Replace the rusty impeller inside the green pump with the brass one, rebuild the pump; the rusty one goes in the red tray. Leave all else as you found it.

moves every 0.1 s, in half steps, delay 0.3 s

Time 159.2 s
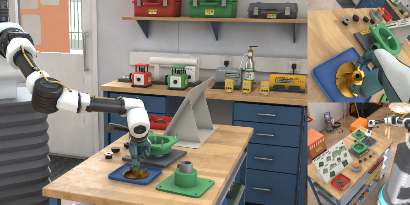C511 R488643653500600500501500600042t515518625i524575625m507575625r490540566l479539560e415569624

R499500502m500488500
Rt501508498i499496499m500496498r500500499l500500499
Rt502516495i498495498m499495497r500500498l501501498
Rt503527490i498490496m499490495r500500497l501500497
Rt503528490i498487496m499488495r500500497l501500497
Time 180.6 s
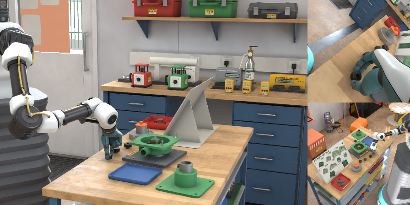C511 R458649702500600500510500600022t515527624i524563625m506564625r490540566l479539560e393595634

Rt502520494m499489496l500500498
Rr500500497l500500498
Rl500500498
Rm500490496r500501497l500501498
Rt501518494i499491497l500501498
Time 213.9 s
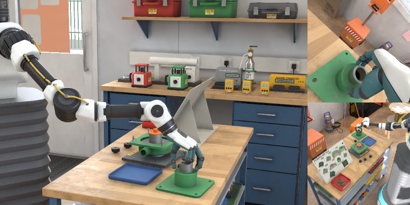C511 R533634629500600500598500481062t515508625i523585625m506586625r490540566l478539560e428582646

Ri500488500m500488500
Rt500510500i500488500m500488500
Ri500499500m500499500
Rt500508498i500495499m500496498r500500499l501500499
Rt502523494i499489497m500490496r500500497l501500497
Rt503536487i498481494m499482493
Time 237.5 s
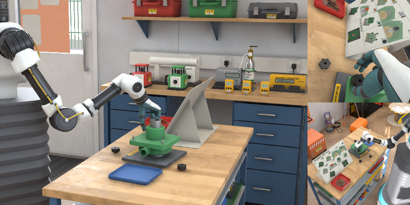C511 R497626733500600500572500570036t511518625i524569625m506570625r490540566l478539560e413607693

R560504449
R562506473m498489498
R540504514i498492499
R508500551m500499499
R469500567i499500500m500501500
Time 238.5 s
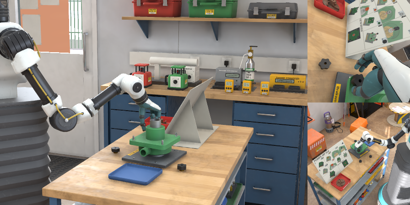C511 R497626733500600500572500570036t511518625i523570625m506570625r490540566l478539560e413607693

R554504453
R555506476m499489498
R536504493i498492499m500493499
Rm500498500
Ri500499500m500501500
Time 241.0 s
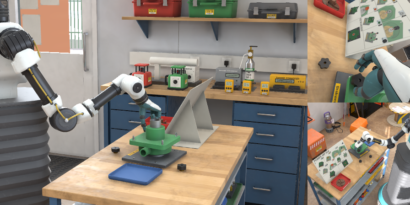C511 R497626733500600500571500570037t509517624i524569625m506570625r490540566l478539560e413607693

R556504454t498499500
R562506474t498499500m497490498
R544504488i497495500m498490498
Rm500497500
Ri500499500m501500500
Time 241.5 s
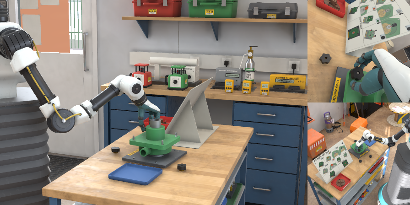C511 R499626726500600500571500571034t516525625i526575626m507574626r490540566l478539560e414607684

R497498508
Rm500501500
hold
hold
R505502504
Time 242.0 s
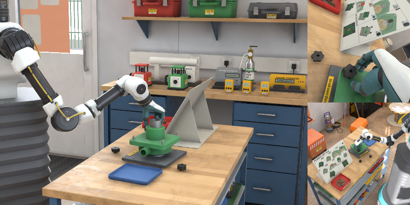C511 R503626724500600500572500570030t515524625i524569626m507569625r490540566l478539560e417606684

hold
hold
hold
R501478503
R501452503
R505420498
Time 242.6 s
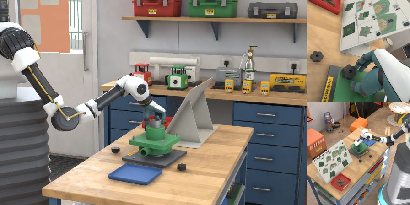C511 R503626724500600500572500570030t515524624i524570626m506569625r490540566l478539560e417605684

R510410489500502500500t500494500i500506500m500506500
R524420460498508499500
R540446431500514500500m500505500
R549478411499516502500m500502500
R553504406500518500500
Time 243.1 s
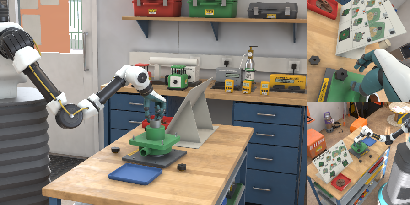C511 R504612722500600500572500569033t515523625i524571626m506571625r490540566l478539560e423602683

R549534411500516500500
R547556419500516500500
R544568422498514499500
R542574426498514499500
R542574428498514499500
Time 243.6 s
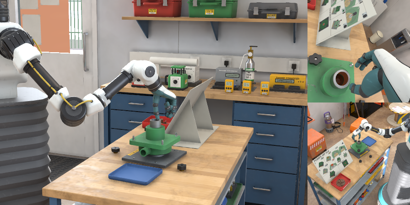C511 R515608701500600500581500559042t515518624i524576626m506576625r490540566l478539560e429593665

R541576429500514500500
R539572429501514498500
R535566434499512497500
R528552448498510499500
R519536469498508499500
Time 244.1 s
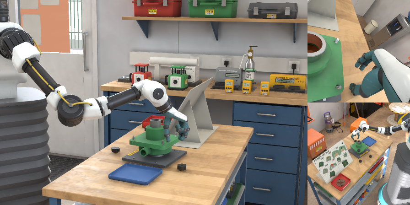C511 R526626681499600500587501548042t515518624i524576626m506576625r490540566l478539560e428590658

R508518488
hold
hold
R494520504
R490540503
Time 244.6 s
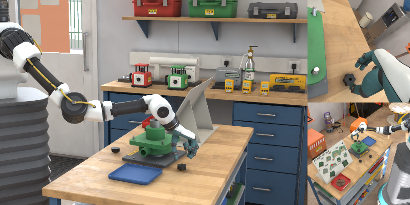C511 R533638668500600500591500541042t515518624i524576626m506576625r490540566l478539560e431588660

R490548503
R495540502
R498524506
hold
R499498504500500500500
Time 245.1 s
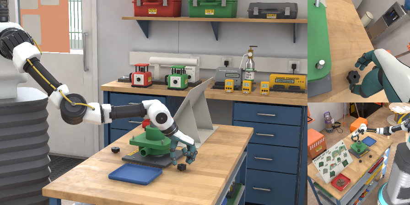C511 R532644668500600499591500541042t515518624i524576626m506576625r490540566l478539560e430590661

Rt500506500i500494500m500495500
R497500503
Ri500494500m500495500
Rt500505500i500495500m500495500
Rt500501500i500499500m500499500
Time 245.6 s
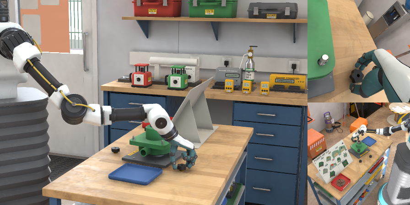C511 R532647668500600500591500541040t515519625i524574626m506575625r490540566l478539560e430590662

Rt500509498i499496499m500497499r500500498l500500498
Rt501518495i499492498m500493497r500500497l501500497
Rt502523493i499489497m499490496
Rr500500497l501501497
Rt502522493i498487496m499488496r500500497
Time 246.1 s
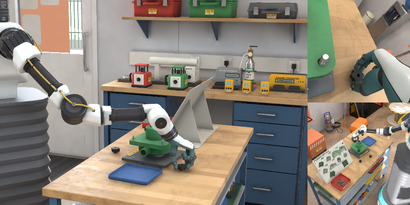C511 R531648668500600500591500541031t515524625i524569626m506570625r490540566l478539560e430590662

Rr500500497l500500498
Ri498488497r500500497l500500498
Rl500500498
Rr500501497l500501498
hold
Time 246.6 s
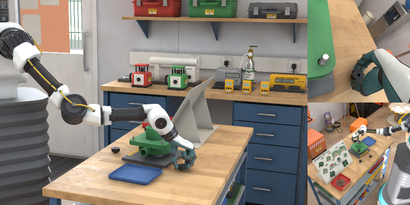C511 R531648668500600500591500541028t515526624i524568625m506569625r490540561l479540555e430590662

Rr500501498l500501498
hold
Rr499501498
R495496502
hold
R495496502
hold
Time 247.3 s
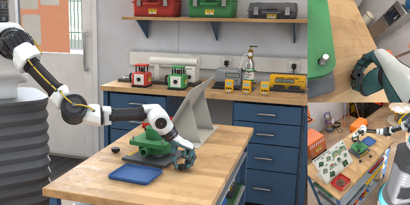C511 R531648668500600500591500541028t515526624i524568625m506569625r490541557l478541552e430590662

hold
hold
R498484506500498500500
R496464507500496500500
R485442514500490500500
R473430524500480500500
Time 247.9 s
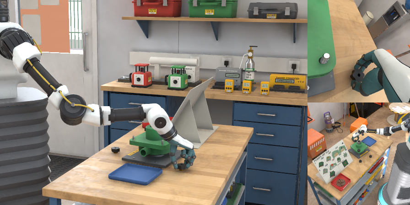C511 R531647668500600500591500541028t515526624i524568625m506569625r490542556l478541551e430590661

R461426535500470500500
R455428540499466502500
R451432545499464502500
R453436545499464502500
R454442541501464503500
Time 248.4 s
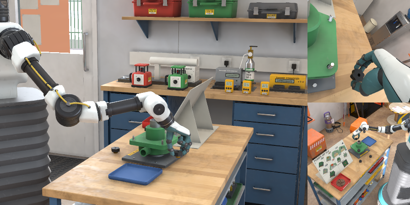C511 R526633672501600500585499552028t515526624i524568625m506569625r490542556l478541551e426589652

R459446539501466503500
R468460531501474503500
R479474525500482500500
R489488513
R497496508
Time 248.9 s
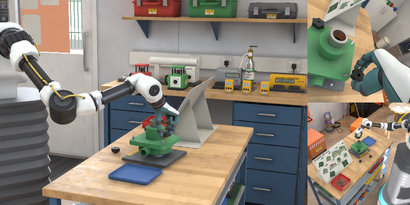C511 R514618681500600500566500575028t515526624i524568625m506569625r490542556l478541551e424583643

R502500505501500503500
hold
hold
hold
hold
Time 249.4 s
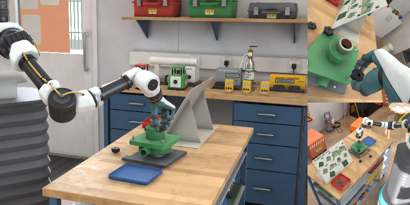C511 R511614683500600500560500580028t515526624i524568625m506569625r490542556l478541551e424581641

hold
R502502505
hold
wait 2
R504516506
R506532506
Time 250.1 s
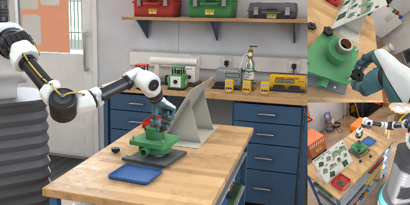C511 R511614684500600500560500580028t515526624i524568625m506569625r490542556l478541551e425582641

R506538506
R504532506
R502526505
R501524504
R501522504
R501522504500504500500
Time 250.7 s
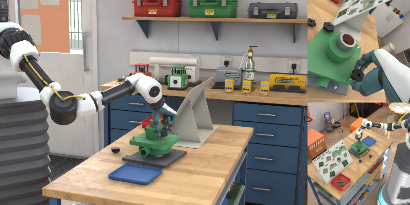C511 R513620684500600500560500580028t515526624i524568625m506569625r490542556l478541551e424585644

R502516505500534500500
R501506504498568499500
R501502504498572499500t501523494m501491497r500501500l500501499
R501502504500544500500
hold
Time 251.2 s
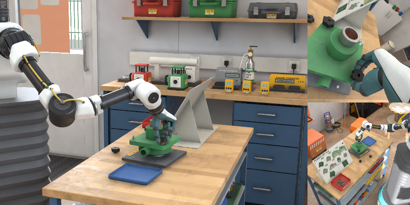C511 R513625684500600500566500575028t515525624i524567625m506568625r490542556l478541551e422587645

hold
Rt504521494
Rt503517496i499492498m499492498
Rt501506499i499497499m500497499
R503500503t500499500i500501500m500501500
R513500486t500497500i500503500m500503500
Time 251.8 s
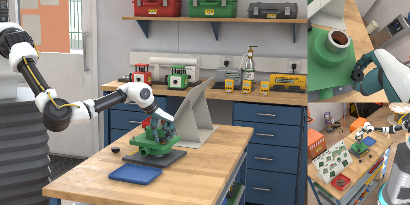C511 R513625684500600500587500549028t513525624i524567625m507570625r490543556l478542550e418592647

R524500466t500496500i500504500m500504500
R524500468
R513500487t500497500i500502500m500501500
Rr500498504l500499501
Rt501499500i500501500r500499504l501498505
Rt501500500r500498507l501497505
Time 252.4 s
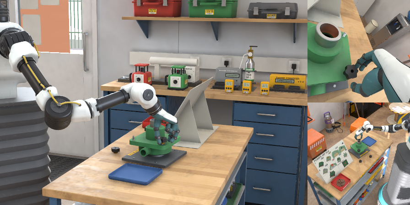C511 R516625678500600500587500549037t514521624i524572625m507574625r490543556l478542550e420589645

Rt501504500i500497500m499496500r500499507l501498508
Rt501510498i499495499m499496499r500499505l500499505
R501502504t501503500i500497500m499497500r500500503l500500503
Rt501511498i499494499m500495499r500500499l500501500
R502500507t500498501i500501501m500500501r500500501l501500500
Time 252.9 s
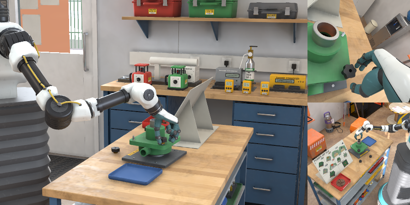C511 R516625678500600500587500549037t514520624i524573625m507573625r490540563l479539556e420589645

R507500523
R510500544r500500501
R491502563t500497500i500501500
R465502571
R449502550t510507500
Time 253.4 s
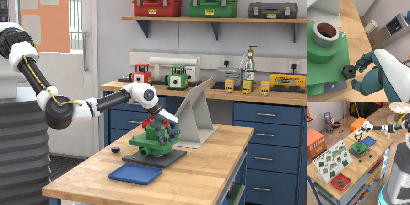C511 R517625679500600500587500549027t515527624i523569626m506569625r490540566l479539559e421590646

R454500512t511513500
R481502464t503505500
R511502436t500501500
R541504436t498499500
R553506455m498489497
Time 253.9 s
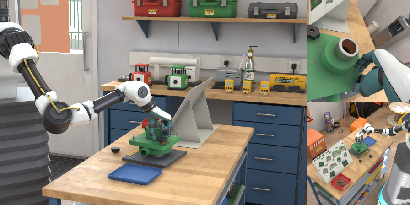C511 R509625689500600500587500549031t516524624i523570626m506570626r490540566l479539559e416595649

R543504498t499499500i499492499m499492498
R522500546m500498499
R490500573m500501500
R462500574i500501500
R447500550t510507500i500501500
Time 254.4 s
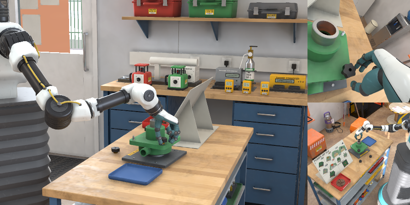C511 R517625678500600500587500549030t515524624i524570626m506569625r490540566l479539559e421589645

R454500512t511512500
R481502464t503505500
R511504436t500501500
R541504436t498499500m500497500
R553506455m499488498
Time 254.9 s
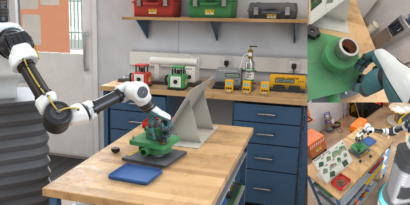C511 R509625689500600500587500549031t516524624i524570625m506570625r490540566l479539559e416595649

R543504498t499499500i498492499m500492499
R522500546i499495499m500498500
R490500573i500499500m500501500
R462500574
R447500550t510506500
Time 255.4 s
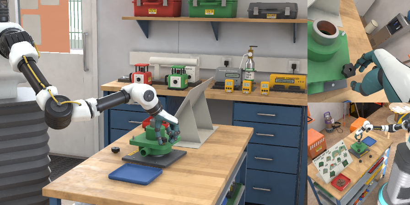C511 R517626678500600500587500549030t515524624i524571626m506569625r490540566l479539559e420589645

R454500512t511512499
R483502464t503505499
R511502436t500501500
R541504436
R553506455m498489498
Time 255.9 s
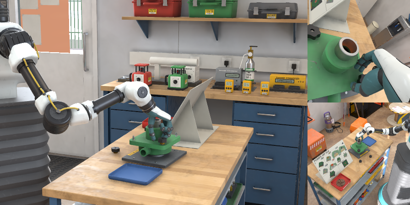C511 R509625689500600500587500549031t516523624i524570626m506570625r490540566l479539559e416595649

R543506498t499499500i497492499m499491498
R523500544m500498500
R490500573i500499500m500501500
R462500574
R447500550t509507500
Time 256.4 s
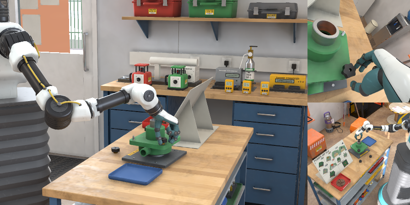C511 R517626678500600500587500549030t516524624i524570626m506569625r490540566l479539559e420589645

R454500510t510512500
R483502464t503504500
R511502436t500501500
R540504438t499499500
R553506455m498488498
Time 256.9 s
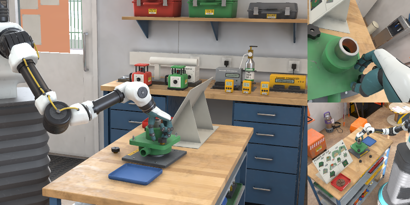C511 R509625689500600500587500549031t515524624i524569626m506570625r490540566l479539559e416595649

R543504498m499491498
R523500544i498495499m500498500
R490500573i499499499m500501500
R462500574
R447500550t509507500i500501500
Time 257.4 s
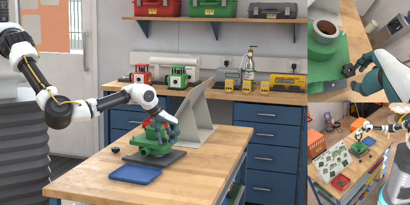C511 R517626678500600500587500549030t516524624i524570626m506569625r490540566l479539559e420589645

R454500512t510512500
R483502464t503504500
R511504436t500501500
R541504436t498499500
R553506455i500499500m498489498
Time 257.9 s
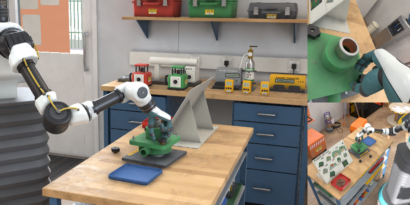C511 R509625689500600500587500549031t515524624i523570625m506569625r490540566l479539559e416595649

R543506498i499492499m499492498
R523500544m500498500
R490498573i500499500m500501500
R462500574
R447500550t510506500
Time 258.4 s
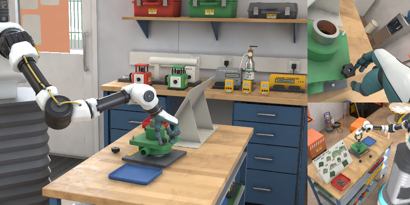C511 R517626678500600500587500549030t515524624i524570625m506569625r490540566l479539559e420589646

R454500512t512512499
R483502464t504505499
R511502436t500501500
R541504436m500497500
R554506453m499488498
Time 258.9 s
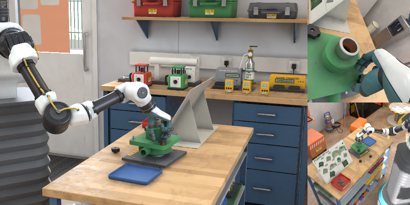C511 R509626689500600500587500549031t516523624i524569625m506570625r490540566l479539559e416595649

R543506498t499499500i498492499m499491498
R523500544i499495499m500498500
R489500575i500499500m500501500
R462498574i500501500
R447500550t509507500
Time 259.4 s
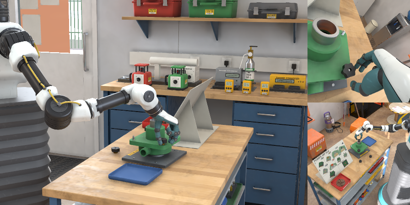C511 R517626678500600500587500549030t516524624i524570625m506568625r490540566l479539559e420589645

R454500510t510512500
R481504464t503504500
R513502437t500501500
R539502441t498499500m499497500
R550506460m498488498
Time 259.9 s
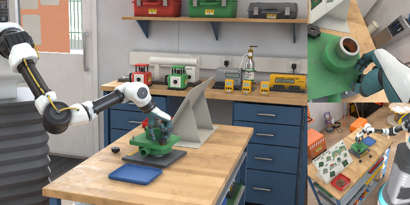C511 R509626689500600500587500549031t516524624i524570625m506569625r490540566l479539559e416595649

R535506484i498492499m499491498
Ri499494499m500498499
Ri500499500m500501500
R500498506
hold
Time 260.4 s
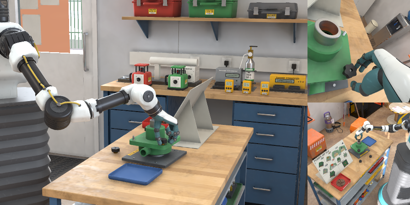C511 R516626678500600500587500549030t515524624i524571625m506568625r490540566l479539559e420589644

hold
R509502524
R511500548
R489500568
R462500569
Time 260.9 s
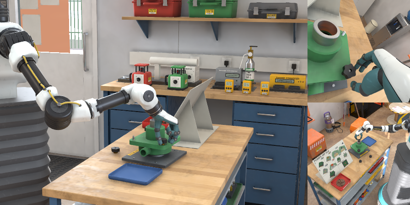C511 R516626678500600500587500549030t515524624i524569625m506569625r490540566l479539559e420589645

R448500546t511509500
R456502506t510513499
R484502459t503504499
R514502435t499500500
R543504436
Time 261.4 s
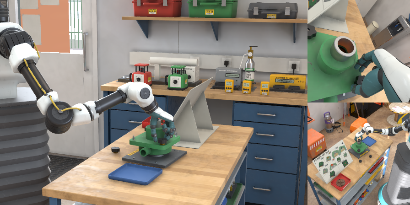C511 R511626690500600500587500549033t514521625i524569625m506569625r490540566l479539559e418596652

R552506459m498488498
R541504503i498492499
R519500549m500499500
R486500573i500499500
R461500571
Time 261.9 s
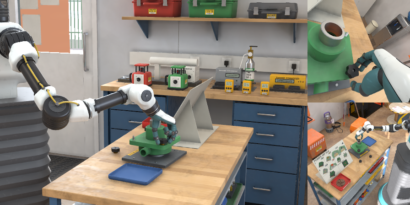C511 R515626678500600500587500550032t515524624i524573626m506570625r490540566l479539559e419589643

R448500546t510507500i500501500m500501500
R454500510t513512500
R484502461t503504500
R516502436
R541504440t498499500
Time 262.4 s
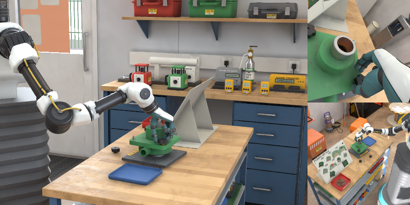C511 R511626689500600500587500549033t513521624i524569625m506569625r490540566l479539559e418596652

R553506457m497490498
R541506474t499499500i497496500m498489498
R516502495i498494499m500497499
Ri500498500m500501500
hold
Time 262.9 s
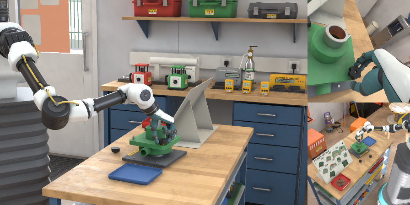C511 R514626680500600500586500550033t515524624i525574626m506571625r490540566l479539559e419589644

Ri500501500
Ri500501500
R503498503
R502478505
R499454508t500494500i500506500m500506500
